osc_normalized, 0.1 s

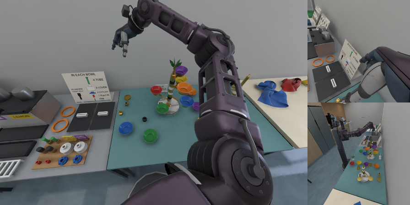R 593 -195 462, -4 51 -86, 99 13 3, 59, tips 13 -11 103, 13 85 105, 5 36 63, -8 34 55, -18 33 50. Base. Head -36 49. Camera 114 -48 660, 53 -38 -76, -58 -81 0

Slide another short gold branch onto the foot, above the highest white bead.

[0.006, 0.001, -0.048, 0.002, 0.001, -0.014, -0.14, -0.001, 0.092, 0.006, -0.004, -0.072, 0.005, 0.000, 0.000, 0.000, 0.000, 0.000, 0.000, 0.000, 0.000, 0.000, 0.000, 0.000, 0.000, 0.000, 0.000]
